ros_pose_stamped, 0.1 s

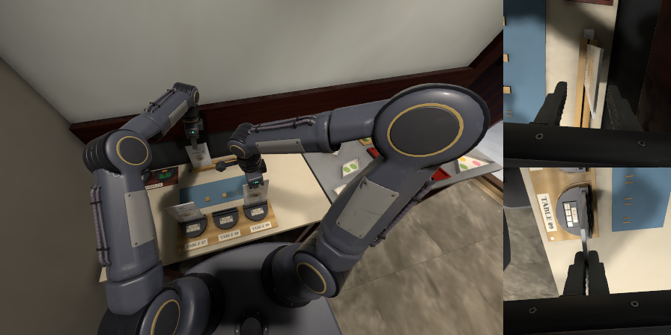R 348 -115 208, 0 -14 -99, 100 -1 0, 3. L 632 85 202, 4 14 -99, 100 0 4, 46. Base. Camera 45 -20 727, 58 -16 -80, -26 -97 0
right_pose: {position: {x: 0.3478, y: -0.1148, z: 0.2079}, orientation: {x: 0.710, y: 0.701, z: -0.050, w: 0.049}}
right_gripper: {position: 0.0032}
left_pose: {position: {x: 0.6315, y: 0.0845, z: 0.2021}, orientation: {x: -0.704, y: -0.707, z: -0.063, w: 0.034}}
left_gripper: {position: 0.0461}
base: {forward: 0.0000, left: 0.0000, turn_left: 0.000}

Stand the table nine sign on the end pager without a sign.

right_pose: {position: {x: 0.3478, y: -0.1148, z: 0.2054}, orientation: {x: 0.709, y: 0.701, z: -0.050, w: 0.050}}
right_gripper: {position: 0.0000}
left_pose: {position: {x: 0.6315, y: 0.0844, z: 0.2022}, orientation: {x: -0.704, y: -0.707, z: -0.063, w: 0.034}}
base: {forward: -0.0001, left: -0.0001, turn_left: 0.000}
